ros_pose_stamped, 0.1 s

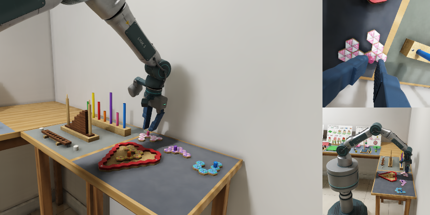R 692 -132 46, 12 20 -97, 20 95 22, 18. Camera -40 -505 307, 90 39 -21, 40 -91 5
pose: {position: {x: 0.6916, y: -0.1316, z: 0.0456}, orientation: {x: 0.108, y: 0.987, z: 0.108, w: 0.047}}
gripper: {position: 0.0176}

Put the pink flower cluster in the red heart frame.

pose: {position: {x: 0.6917, y: -0.1304, z: 0.0372}, orientation: {x: 0.109, y: 0.987, z: 0.108, w: 0.047}}
